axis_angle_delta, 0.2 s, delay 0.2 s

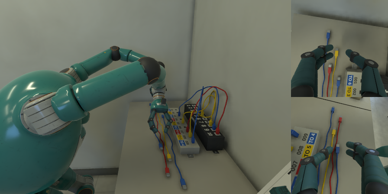R 490 -120 85, -21 -64 -74, -98 12 17, 33, tips 0 -26 146, 12 25 146, -12 24 147. L 644 292 113, 15 42 -89, 97 -22 6, 31, tips 0 25 146, 12 -24 147, -12 -24 147. Base. Camera 226 -723 479, 29 90 -33, 95 -31 -1

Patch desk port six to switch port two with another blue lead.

right position: -0.8 0.6 -1.3; rotation: -0.46 0.69 0.57 13.4; gripper: 3.3; thumb: 0.0 0.0 0.0; index: 0.0 0.0 0.0; middle: 0.0 0.0 0.0
left position: -1.5 2.7 -1.9; rotation: 0.75 0.32 -0.58 17.2; gripper: 3.2; thumb: 0.0 0.1 0.0; index: 0.0 -0.1 0.0; middle: 0.0 -0.1 0.0
base: 0.0 0.0 0.0
